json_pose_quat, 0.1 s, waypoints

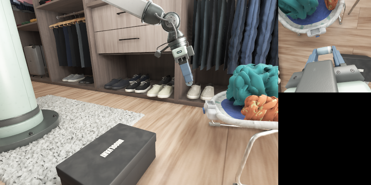R 896 -445 340, 28 -17 -94, -51 -86 0, 49. Camera 576 -980 466, 20 94 -29, 97 -22 -5
{"arm": {"position": [0.896, -0.445, 0.340], "rotation": [0.047, 0.950, -0.262, 0.161], "gripper": 0.049}}

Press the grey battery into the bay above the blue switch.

{"arm": {"position": [0.985, -0.454, 0.326], "rotation": [0.043, 0.956, -0.240, 0.162], "gripper": 0.039}}
